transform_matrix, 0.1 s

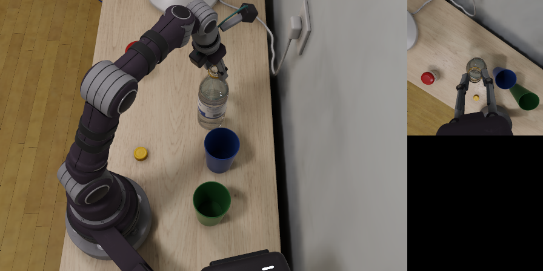R 318 27 212, 26 1 -97, 6 -100 0, 26. Camera -42 -278 879, 33 29 -90, 72 -70 4
matrix: 0.963 0.060 0.261 0.318 0.058 -0.998 0.015 0.027 0.262 0.001 -0.965 0.212; gripper: 0.026

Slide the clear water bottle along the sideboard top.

matrix: 0.964 0.060 0.261 0.318 0.058 -0.998 0.016 0.028 0.261 -0.001 -0.965 0.212; gripper: 0.020
